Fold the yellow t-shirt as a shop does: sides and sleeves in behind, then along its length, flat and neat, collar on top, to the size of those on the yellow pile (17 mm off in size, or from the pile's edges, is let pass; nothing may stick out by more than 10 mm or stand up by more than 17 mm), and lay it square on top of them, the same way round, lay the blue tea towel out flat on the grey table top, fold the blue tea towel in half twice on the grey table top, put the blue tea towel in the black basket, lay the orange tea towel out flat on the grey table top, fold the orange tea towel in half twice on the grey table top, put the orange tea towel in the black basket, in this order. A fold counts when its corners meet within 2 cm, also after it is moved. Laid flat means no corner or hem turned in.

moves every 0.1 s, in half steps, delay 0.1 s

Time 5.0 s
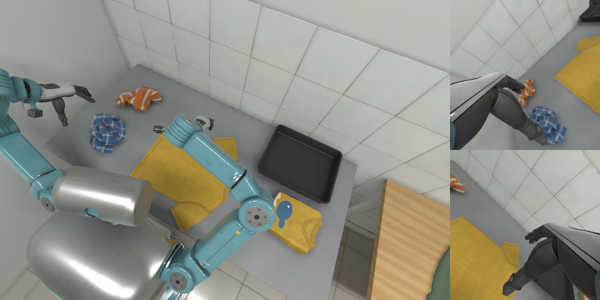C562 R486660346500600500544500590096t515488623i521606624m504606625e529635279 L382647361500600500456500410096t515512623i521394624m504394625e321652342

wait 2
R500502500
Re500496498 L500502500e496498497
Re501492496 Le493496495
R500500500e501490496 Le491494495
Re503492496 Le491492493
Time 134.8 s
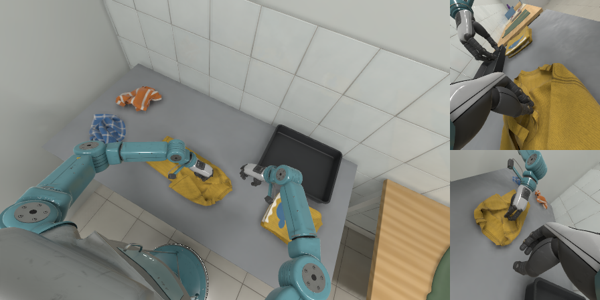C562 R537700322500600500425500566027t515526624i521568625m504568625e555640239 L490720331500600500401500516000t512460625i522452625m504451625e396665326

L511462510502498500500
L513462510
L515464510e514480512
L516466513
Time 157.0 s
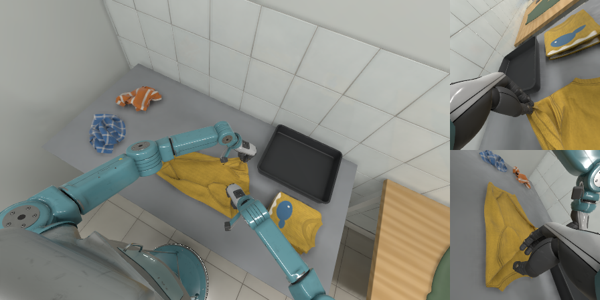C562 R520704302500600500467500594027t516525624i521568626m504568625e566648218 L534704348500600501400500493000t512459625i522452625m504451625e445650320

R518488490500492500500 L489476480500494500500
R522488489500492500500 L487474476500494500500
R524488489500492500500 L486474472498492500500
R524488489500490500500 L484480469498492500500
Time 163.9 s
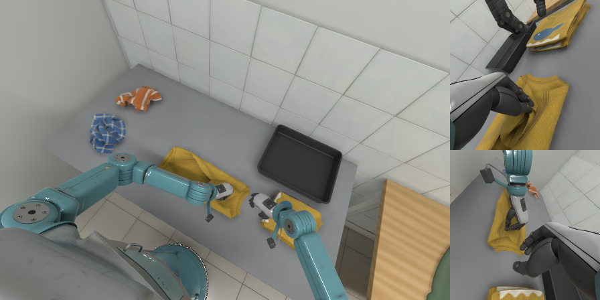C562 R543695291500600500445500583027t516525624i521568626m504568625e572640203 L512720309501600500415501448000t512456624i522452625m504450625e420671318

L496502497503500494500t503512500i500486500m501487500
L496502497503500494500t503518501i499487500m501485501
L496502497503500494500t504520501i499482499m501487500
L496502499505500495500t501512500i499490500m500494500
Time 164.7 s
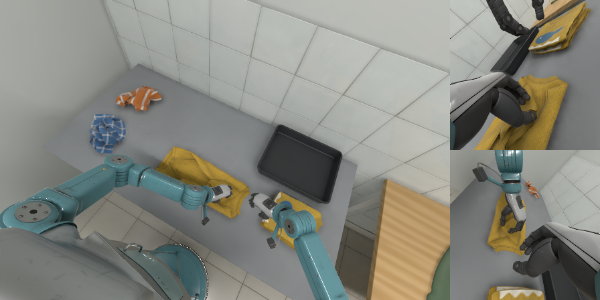C562 R543695291500600500445500583027t516525624i521568626m504568625e572640203 L510720308509600505415510448027t515474624i521432625m504433625e416673318

L492500497505500495500
L489500492t500496500
L485500490500500498500t501492498i500504499m500502499
L483498491500502500500t501487497i500507498m500504499
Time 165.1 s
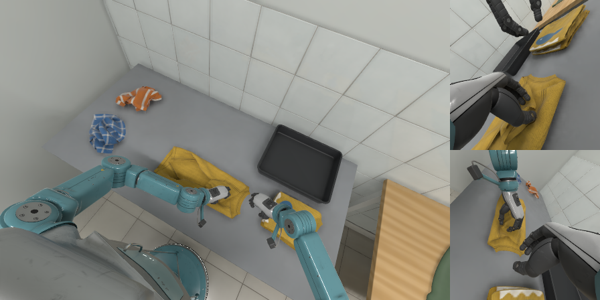C562 R543695291500600500445500583027t516525624i521568626m504568625e572640203 L509720307512599507416514448024t515472624i521433625m504433625e413675317

L482496497500506502500t501491498i500506499
L485492504497510504500t500496499i500502500m500502500
L487484506497514504500t499502501i500499501
L487474508497516504500t499511502i500494501m500497501
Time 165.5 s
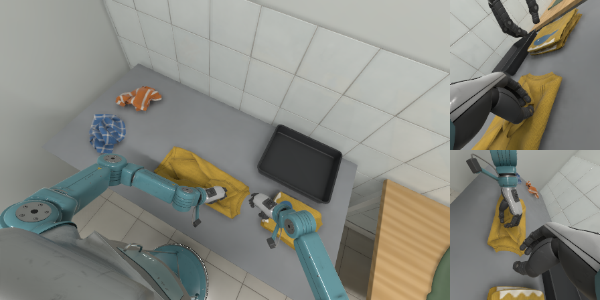C562 R543695291500600500445500583027t516525624i521568626m504568625e572640203 L505719307511599506413512453010t516462622i521439624m504436624e410674318

L485466508497516504500i500495501e487466530
L485460508497516504500i500496501e487462530
L485460508497516506500
L489464506499512504500
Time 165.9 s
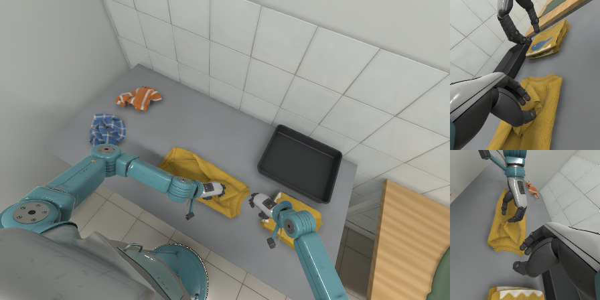C562 R543695291500600500445500583027t516525624i521568626m504568625e572640203 L502711308508600503407509463024t515472624i521433625m504434625e407667324

L491476505500508502500
L495488503
hold
hold
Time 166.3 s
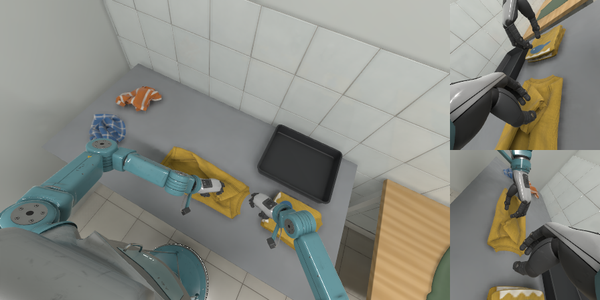C562 R543695291500600500445500583027t516525624i521568626m504568625e572640203 L500707309507600502406508468024t515473624i521433625m504433625e405663327

hold
L498500502500502502500
L495500503500504502500
L491498509500508500500
L484498512500512500500
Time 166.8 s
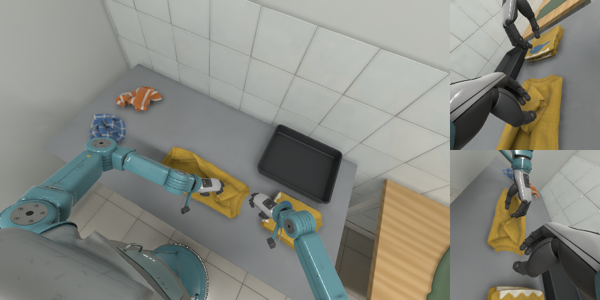C562 R543695291500600500445500583027t516525624i521568626m504568625e572640203 L500707310506600502405507469024t515473624i521433625m504433625e405662327

L475496519500518502500
L468494522499524504500
L466494527499528504500
L462496527500530502500
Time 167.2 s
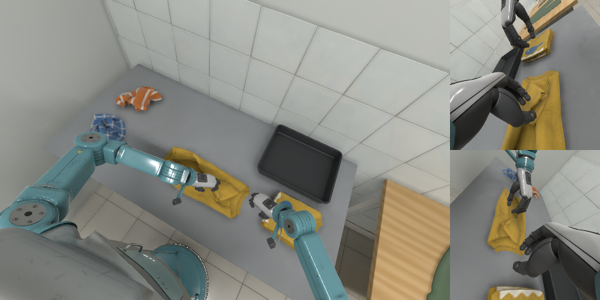C562 R543695291500600500445500583027t516525624i521568626m504568625e572640203 L495706313505600502402505482024t515473624i521433625m504433625e399658330

L461496529500532502500
L461496529499532504500
L461498529499530504500
L461498529499530504500
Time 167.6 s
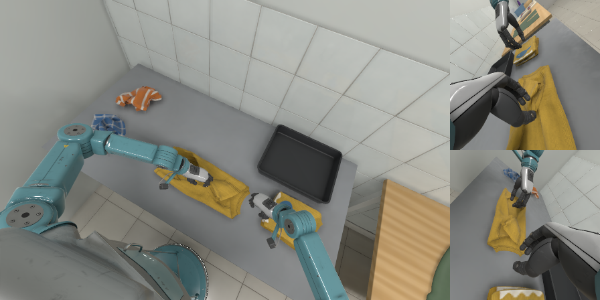C562 R543695291500600500445500583027t516525624i521568626m504568625e572640203 L486705320503600500400503507024t515473624i521433625m504433625e390650332

L459498528499532504500
L460500526500532502500e479476503
L460500524502530502500
L460500524501530504500
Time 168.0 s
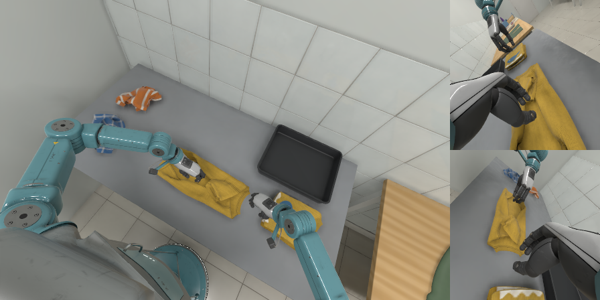C562 R543695291500600500445500583027t516525624i521568626m504568625e572640203 L477705326501600500404501530024t515473624i521433625m504433625e384645333

L460500524499532504500
L460502526500530502500
L460508524500530500500
L460512524500528500500
